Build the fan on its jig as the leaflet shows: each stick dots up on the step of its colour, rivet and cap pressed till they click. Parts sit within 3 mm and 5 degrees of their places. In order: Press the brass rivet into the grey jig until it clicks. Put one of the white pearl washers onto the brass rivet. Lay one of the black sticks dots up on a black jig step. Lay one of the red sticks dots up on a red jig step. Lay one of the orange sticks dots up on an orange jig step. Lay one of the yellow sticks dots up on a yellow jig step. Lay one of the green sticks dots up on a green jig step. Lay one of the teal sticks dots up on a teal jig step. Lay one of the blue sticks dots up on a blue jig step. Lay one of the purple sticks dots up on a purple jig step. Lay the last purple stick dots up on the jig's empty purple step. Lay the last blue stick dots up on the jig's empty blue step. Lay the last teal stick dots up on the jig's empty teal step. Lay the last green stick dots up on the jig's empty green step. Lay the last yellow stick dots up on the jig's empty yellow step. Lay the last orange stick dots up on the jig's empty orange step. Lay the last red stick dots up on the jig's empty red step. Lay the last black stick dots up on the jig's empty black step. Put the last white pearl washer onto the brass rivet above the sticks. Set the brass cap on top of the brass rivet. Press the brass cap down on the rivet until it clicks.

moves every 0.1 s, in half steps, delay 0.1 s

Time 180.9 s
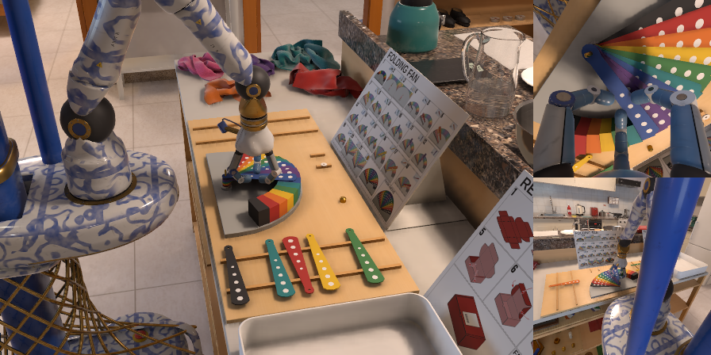C532 R489679542501600509590496544024t500480632i519511633m483508632e436554526

Rt500495501i502501499m497504500
Rt500493501i505503499m493506501
R499500498t500492502i505504500m492506502
R500498496t500496500i505503500
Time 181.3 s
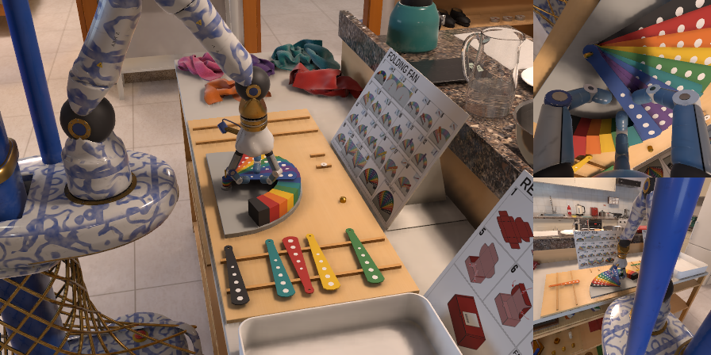C532 R489679542501600509590496544034t500474633i522512632m479512632e436554526

R500484494500502500500i502501500m498502500
R501470487500508500500
R505464456499526503500
R511464421498546505500
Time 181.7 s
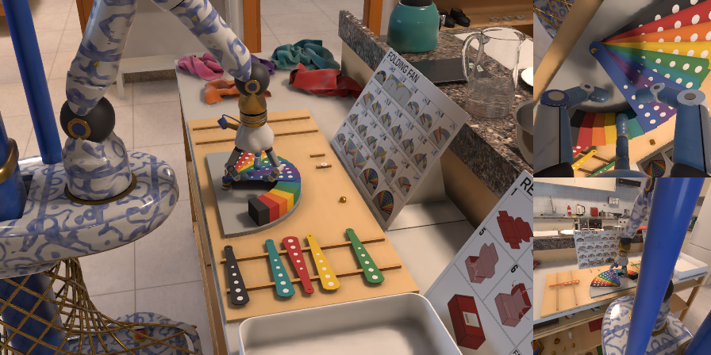C532 R489675539501600509592496539041t500472632i525514632m476514632e434553526

R517476389496564506500
R516492370495576504500
R518498363495580504500
R519500361493580505500
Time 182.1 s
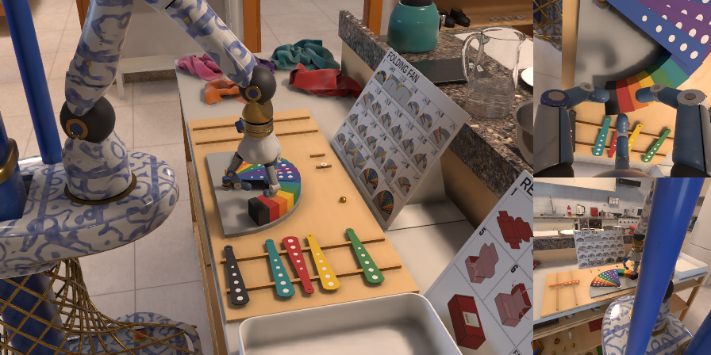C532 R493670514501600506599500489041t500472632i525514632m476514632e432553522

R519506363492580503500
R517514368494578502500
R513534386494566502500
R512550410494552500500
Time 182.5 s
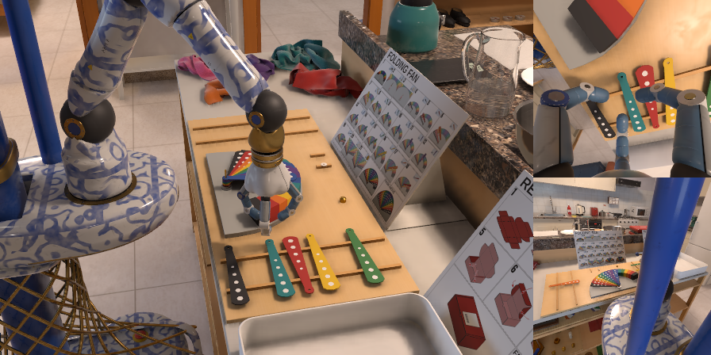C532 R497672485500600503577501436041t500472632i525514632m476514632e440557514

R507542444496532500500
R504526475497514499500
R502512493497504499500
hold
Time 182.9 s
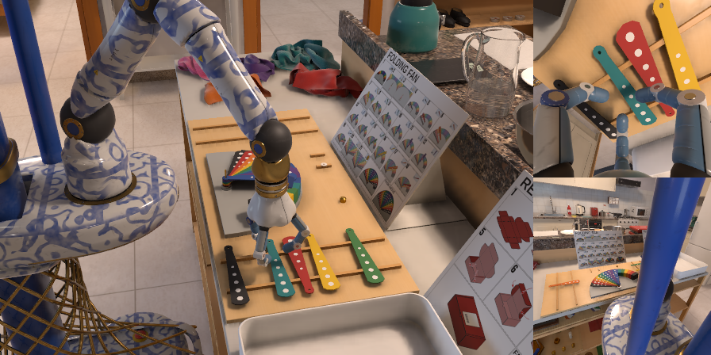C532 R498680474500600501562500421041t500472632i525514632m476514632e448563509

hold
hold
hold
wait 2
R500512500
